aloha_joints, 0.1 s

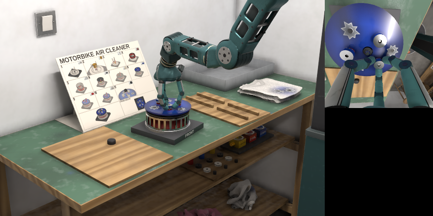R joints 7 23 71 -10 -63 -161, 544 -67 920, -11 5 -99, -91 39 12, 22, tips 0 -19 153, 16 9 153, -17 10 154. Torso joints 841. Base. Camera -537 1197 1541, 62 -70 -36, -75 -66 0
[0.120, 0.399, 1.244, -0.171, -1.094, -2.816, 0.15, 0.000, -0.019, 0.153, 0.016, 0.009, 0.153, -0.017, 0.010, 0.154, 0.841, 0.000, 0.000, 0.000]

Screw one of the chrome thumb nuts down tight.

[0.083, 0.443, 1.167, -0.421, -1.220, -2.287, 0.04, 0.000, -0.012, 0.150, 0.008, 0.004, 0.148, -0.008, 0.004, 0.148, 0.841, 0.000, 0.000, 0.000]
